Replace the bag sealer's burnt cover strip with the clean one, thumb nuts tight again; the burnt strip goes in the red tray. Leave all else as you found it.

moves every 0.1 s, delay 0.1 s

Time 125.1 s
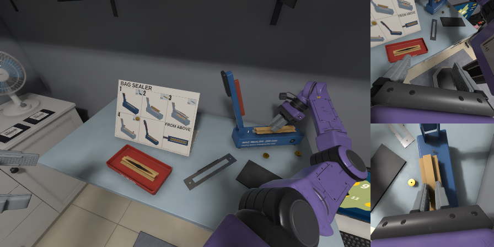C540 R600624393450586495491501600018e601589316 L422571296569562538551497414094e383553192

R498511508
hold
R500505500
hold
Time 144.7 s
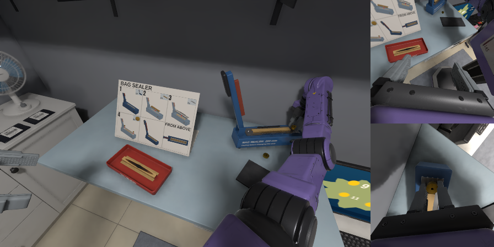C540 R633628399500600500531500405025e592591328 L422571296569562538550497414094e383553192

R500501499501571500500
R500501499501572500500
R500501499500572500500
R500501499500572500500
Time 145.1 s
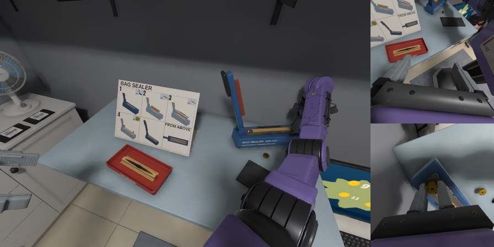C540 R633628399500600500449500414025e590593329 L422571296569562538550497414094e383553192

R500501499500572500500
R500501499500573500500e496500504
R500500500500573500500
R500500500500572500500
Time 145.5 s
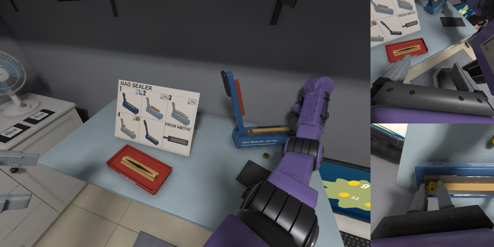C540 R633628399500600500401500483025e588594331 L422571296569562538550497414094e383553192

R500500500500572499500
R500500500501572499500
R500500500501568499500
R501500500501548500500
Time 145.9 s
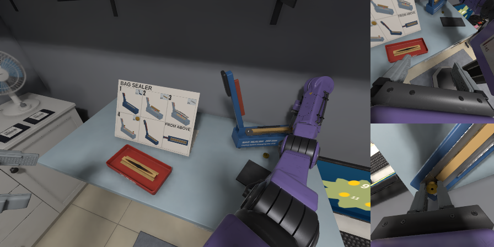C540 R633628399500600499423500564025e586594332 L422570296569562538550497414094e383553192

R501500499500525500500
hold
hold
hold
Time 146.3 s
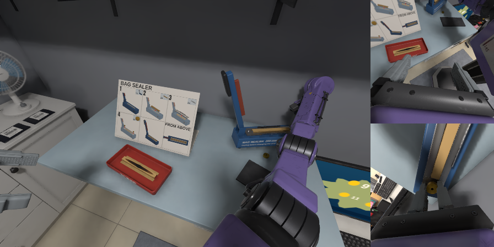C540 R633628399500600499447500585025e585594333 L422571296569562538550497414094e383553192

R501500499500498500510
R500500500500492500509
R500501500500484500500
R500502500500478500500
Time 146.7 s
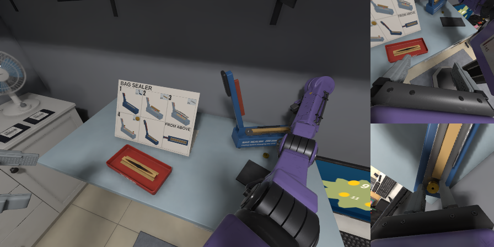C540 R633628399500600500443500582034e585594334 L422570296569562538550497414094e383553193

R500502500500476500500
R500501500500476500500e504498496
R500501500500473500500
R500500500500460500500
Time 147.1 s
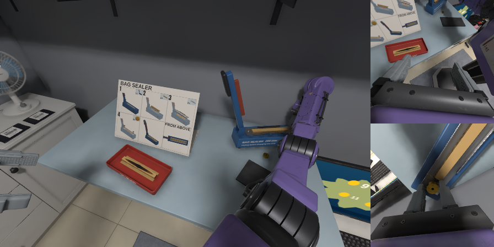C540 R633628399500600500422500563034e585594333 L422571296569562538550497414094e383553192

R500501500500447500500
R500501500500449500500
R500501500500461500500
R500501500500472500500
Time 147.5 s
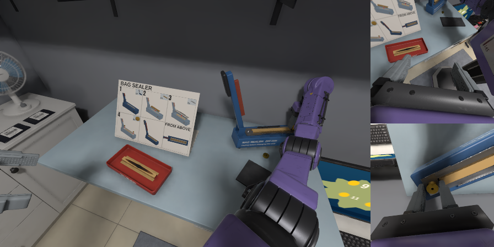C540 R633629399500600500401500513034e587594332 L422571296569562538550497414094e383553192

R500501500500476500500
R500501499500476500500
R500501499500473500500
R500501500500460500500
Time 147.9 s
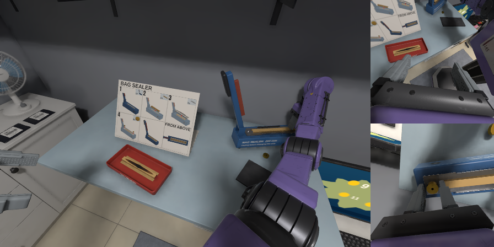C540 R633628399500600500402500482034e588594331 L422571296569562538550497414094e383553192

R500501500499445500500e507493495
R500501500499433500500
R500501500499429500500
R500500500500428500500
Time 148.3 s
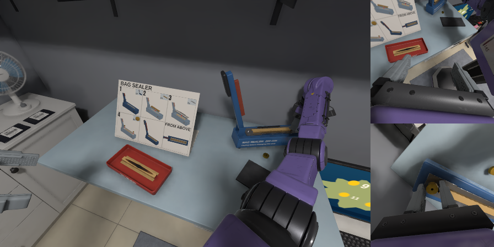C540 R633629399500600499432500426034e589593330 L422571296569562538550497414094e383553192

R500500500500428500500
R500501500500428500500
R500501500500432500500
R500501500500452501500
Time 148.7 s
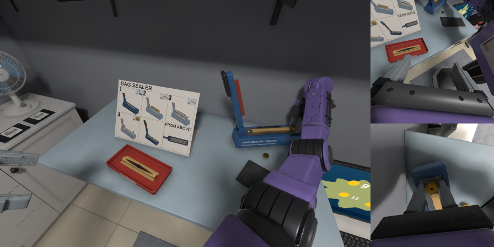C540 R633628399501600500512500401034e591592328 L422571296569562538550497414094e383553192

R500501500500475500500
hold
R500501500500499500500
R500501500
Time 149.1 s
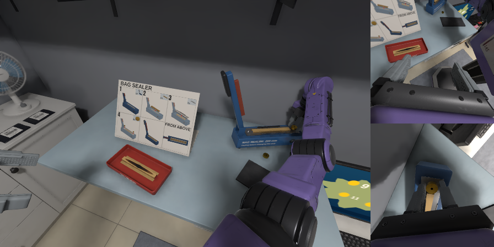C540 R633628399501600500543500410034e592591328 L422571296569562538550497414094e383553192

hold
hold
R499501500500524500483
R499501501500548500500
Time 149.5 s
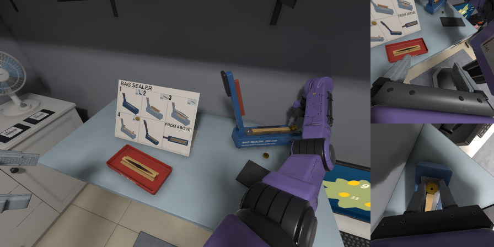C540 R633628399500600500542500409033e592591328 L422571296569562538550497414094e383553192

R499502500500568500500
R499502500501572500500
R499502500501573500500
R499502500501573500500e498502503
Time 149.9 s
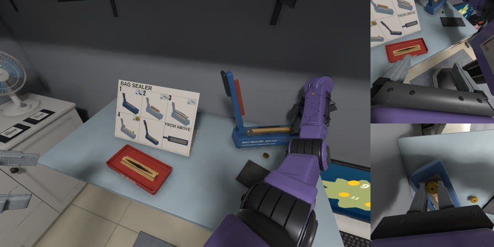C540 R633628399500600500469500405025e590592329 L422571296569562538550497414094e383553192

R499501500500573500500
R500501500500573500500
R499501500500573500500
R499501500500572500500
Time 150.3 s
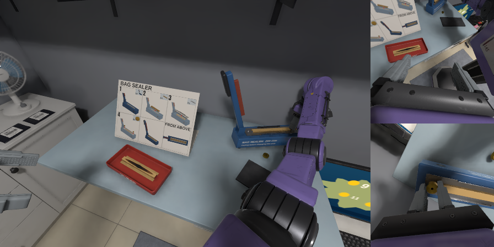C540 R633628399500600500407500462025e589593330 L422571296569562538550497414094e383553192

R499501500501572500500
R499501500501570500500
R499501500501557500500
R499501500500541500500
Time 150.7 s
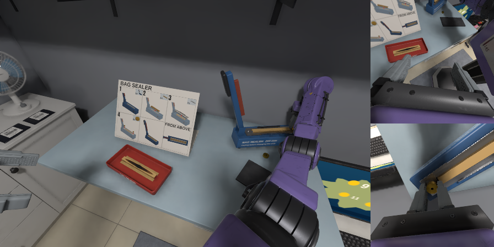C540 R632628399500600500410500544025e586594332 L422571296569562538550497414094e383553192

R499501500500529500500
R499501500500525500500
R499501500500524500500
R499501500500522500500
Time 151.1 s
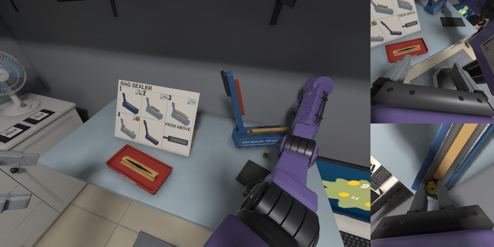C540 R632629399500600499433501574025e585595333 L422571296569562538550497414094e383553192

R499501500500515500500
R499501500500508500500
hold
hold
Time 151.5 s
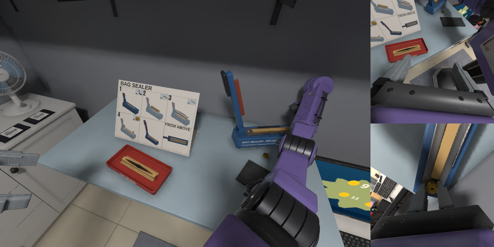C540 R632629399500600499447501585025e584595334 L422571296569562538550497414094e383553192

hold
R499501500500498501510
R499501500500491501508
R500501500500484500500
R501501500500478500500
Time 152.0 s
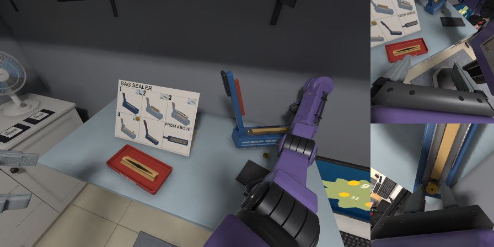C540 R632629399500600499445500584033e585594334 L422571296569562538550497414094e383553192

R500501500500476500500e505498496
R500501500500476500500
R500501500500473500500
R500501500500460500500
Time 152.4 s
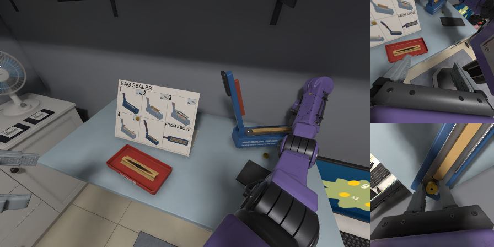C540 R632629399500600499425500566033e586594333 L422571296569562538550497414094e383553192

R500500500500445500500
R500501500500433500500
R500501500500429500500
R500501500499428500500
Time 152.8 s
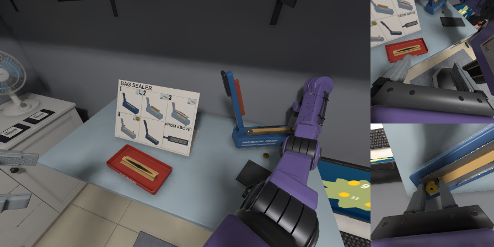C540 R632628399500600500401500514033e587594332 L422570296569562538550497414094e383553192

R500501500499428500500
R500501500499428500500
R500501500500428500500e508495495
R500500500500428500500
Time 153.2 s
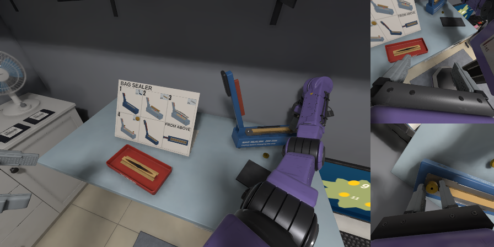C540 R632629399501600500425500434033e589593330 L422570296569562538550497414094e383553192

R500500500500428500500
R500501500500428501500
R500501500500432501500
R500501500500452500500
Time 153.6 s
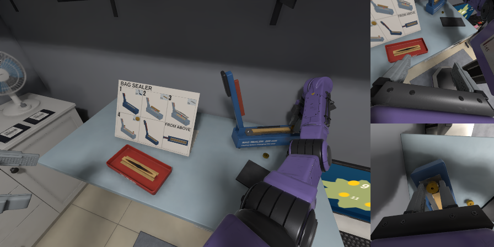C540 R632629400500600500501500400033e591592328 L422571296569562538550497414094e383553192

R500501500500475500500
hold
R500501500500499500500
hold
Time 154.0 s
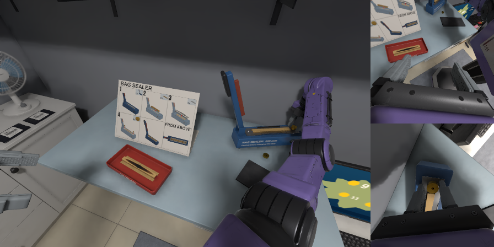C540 R632629400500600500542500409033e592591328 L422571296569562538550497414094e383553192

hold
R500502499500524500483
R500502499500548500500
R500502499500567500500
R500502500500572500500e497499504
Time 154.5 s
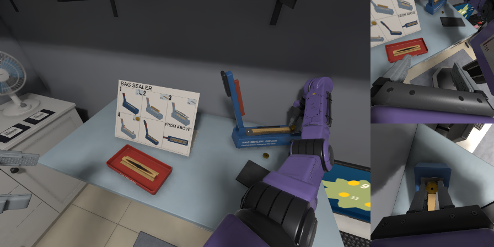C540 R633629399500600500522500402026e591592328 L422571296569562538550497414094e383553192

R500502500500573500500
R500502499500573500500
R500502499501572500500
R500502499501572500500
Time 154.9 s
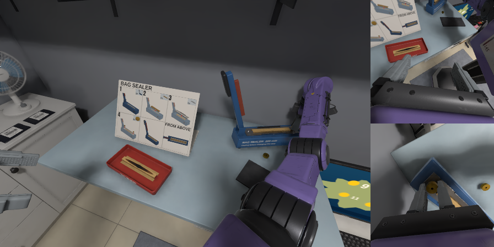C540 R633629399500600499440500420026e590592330 L422571296569562538550497414094e383553192

R500502499501572500500
R499502499500573500500
R499501499500573500500
R499501499500573500500
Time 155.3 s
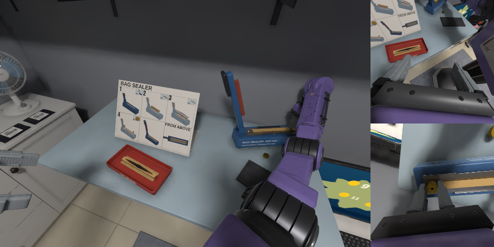C540 R633629399500600500400500493026e588594331 L422571296569562538550497414094e383553192

R499501499500572500500e495501504
R499501499500568500500
R499501499500548500500
R499501499500525500500
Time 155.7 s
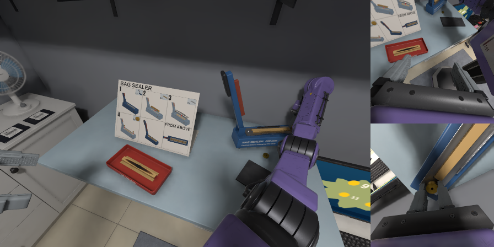C540 R633629399500600500429500571026e585595333 L422571296569562538550497414094e383553192

R499501499500508500500
hold
hold
R499501499500498500510
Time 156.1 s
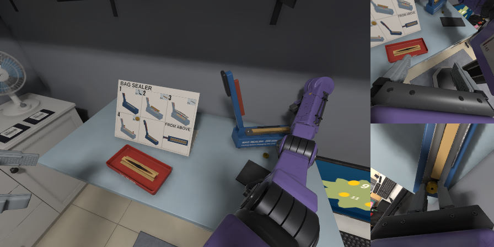C540 R633629399500600500447500585026e585595333 L422571296569562538550497414094e383553192

R499501499500491500507
R499501499500484500500
R500501500500478500500
R500501500500476500500
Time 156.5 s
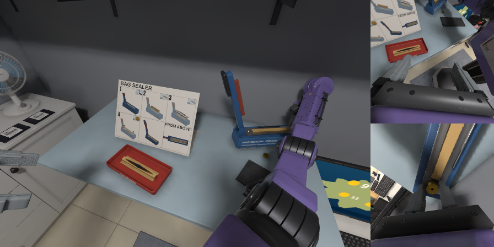C540 R632629399500600500441500580033e585595333 L422571296569562538550497414094e383553192

R500501500500476500500
R500501500499473500500
R500501500499460500500
R500501500499445500500
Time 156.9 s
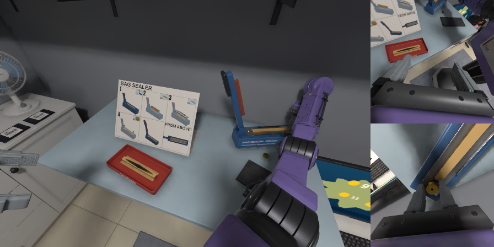C540 R632629399500600500420500560033e586595332 L422571296569562538550497414094e383553192

R501501500500433500500e509495494
R501501500500432501500
R500500500500444501500
R500501500500459500500
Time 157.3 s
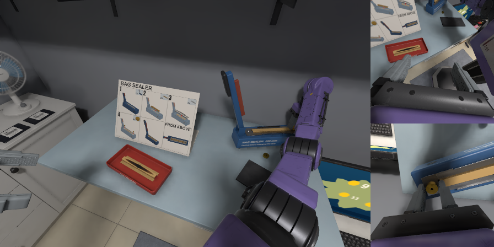C540 R633629399500600500400500493033e588594331 L422571296569562538550497414094e383553192

R500500500500471500500
R500501500500475500500
R500501500500476500500
R500501500500474500500
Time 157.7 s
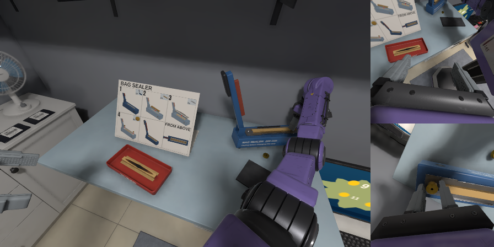C540 R633629399500600499412500452033e589593330 L422571296569562538550497414094e383553192

R500501500500461500500
R500501500500445500500
R500501500500433500500
R500500500500429500500
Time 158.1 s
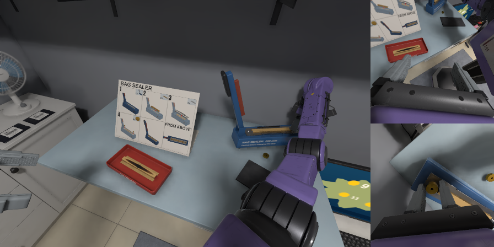C540 R633629399500600500441500419033e590593329 L422571296569562538550497414094e383553192

R500500500500428500500
R500501500500432500500
R500501500500452500500
R500501500500475500500
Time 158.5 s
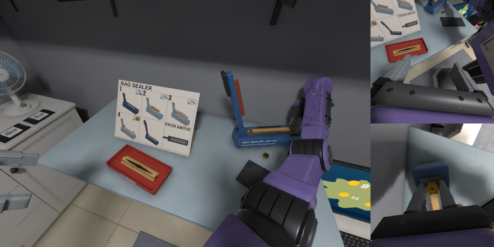C540 R633629399500600500522500402033e591592328 L422571296569562538550497414094e383553192

hold
hold
hold
R500502500500524500483
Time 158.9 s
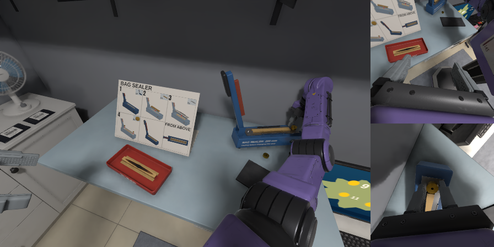C540 R633629399500600500543500410033e592592328 L422571296569562538550497414094e383553192

R500502500500548500500e499498502
R499502500500567500500
R499501500500572500500
R499501500500573500500
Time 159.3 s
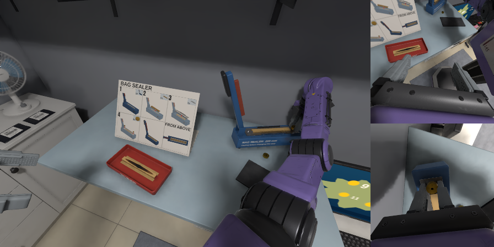C540 R633629399500600500501500400026e591592328 L422571296569562538550497414094e383553193

R499501500501573500500
R499501500501572500500
R499501499501572500500
R499501499501572501500
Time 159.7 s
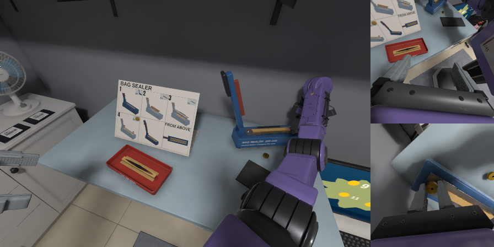C540 R633629399501600500424500435026e589593330 L422571296569562538550497414094e383553192

R499501499501572500500
R499501500501572500500
R499501500500570500500e496499504
R499501500500557500500
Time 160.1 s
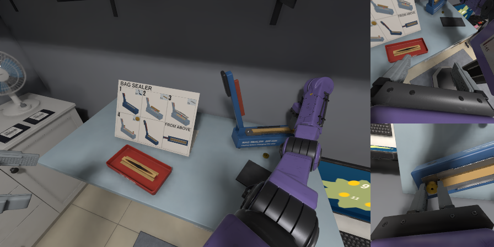C540 R632629399500600500401500515026e587595331 L422571296569562538550497414094e383553192

R499501500500541500500
R499501500500529500500
R499501500501525500500
R499501500501524500500
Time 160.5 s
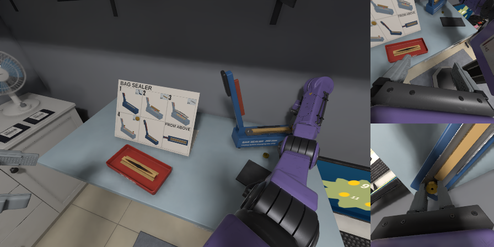C540 R632629399500600500425500566026e586595332 L422570296569562538550497414094e383553192

R499501500500522500500
R499501500500515501500
R499501500500508501500
hold
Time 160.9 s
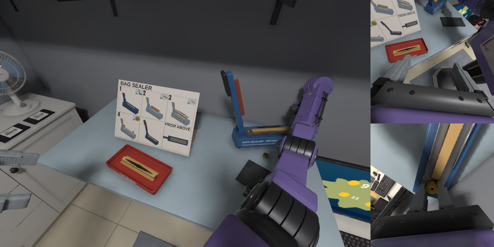C540 R632629399500600500445500584025e585595333 L422570296569562538550497414094e383553193

R500501500
hold
R500501500500496500510
R500501500500476500508
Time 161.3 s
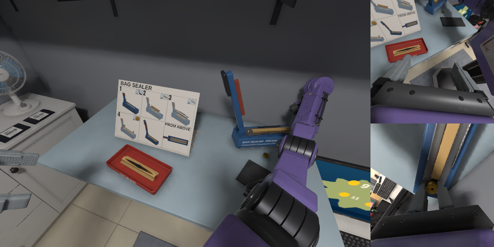C540 R633629399500600500447500585025e585595333 L422570296569562538550497414094e383553193

R500501500500453500500
R500501500500435500500
R500500500500431500500
R500500500500444500500
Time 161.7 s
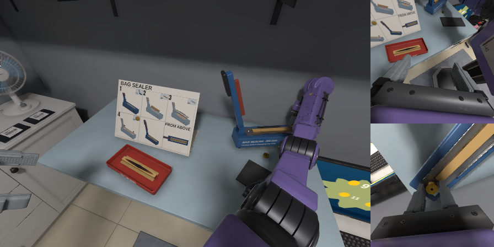C540 R633629399500600500411500545033e586595332 L422570296569562538550497414094e383553192

R500501500500459500500
R500502500500471500500
R500501500500475500500e505496496
R500501500500476500500
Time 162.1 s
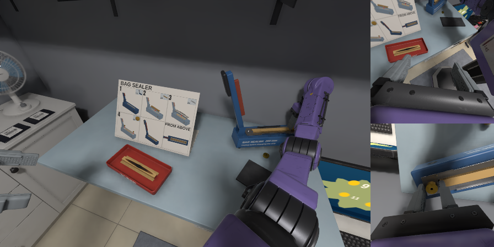C540 R633629399500600500400500496033e587594331 L422570296569562538550497414094e383553192

R500501499499474500500
R500501499499461500500
R500501500500445500500
R500500500500433500500
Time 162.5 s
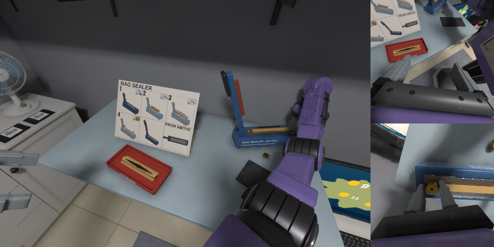C540 R632629399500600499409500460033e588594330 L422571296569562538550497414094e383553192

R500501500500429500500
R500501500500428500500
R500501500500428500500
R500500500500428500500
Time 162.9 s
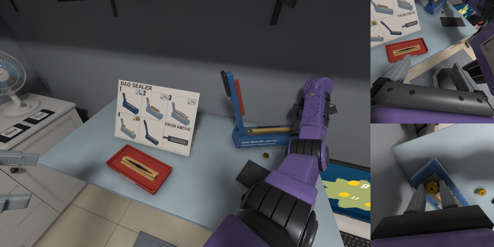C540 R632629399500600500469500405033e590593329 L422571296569562538550497414094e383553192

R500500500499432500500
R500501500499452500500
R500501500500475500500
hold
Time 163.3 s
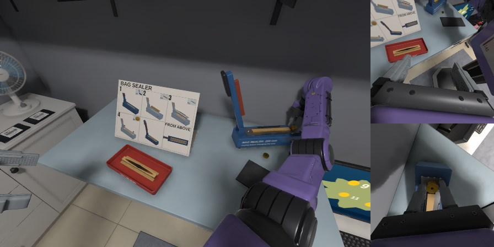C540 R632629399500600499540499408033e591592328 L422571296569562538550497414094e383553192

hold
hold
R500501500500524500483
R500501500500548500500e499497504
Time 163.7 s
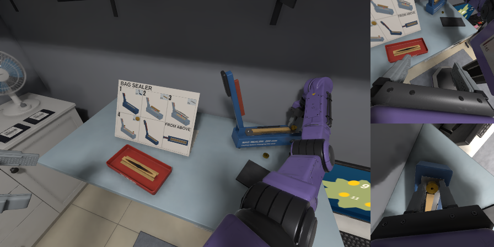C540 R633629399500600500542500409032e592592328 L422571296569562538550497414094e383553192

R500501500500567500500
R500501500501572500500
R501501500501572500500
R500501500501572500500
